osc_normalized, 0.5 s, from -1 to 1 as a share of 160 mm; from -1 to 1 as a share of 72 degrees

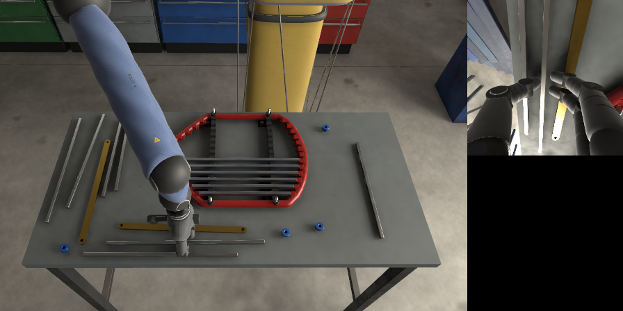R 844 -366 873, 1 -1 -100, -100 0 -1, 16, tips 0 -20 177, 15 19 178, -15 18 178. Base. Camera 1266 -232 1881, -59 1 -81, -1 100 1

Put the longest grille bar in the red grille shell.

[0.000, 0.000, 0.000, 0.000, 0.000, 0.000, 0.90, 0.000, 0.012, -0.001, 0.000, -0.048, 0.001, 0.000, -0.024, -0.004, 0.000, 0.000, 0.000]
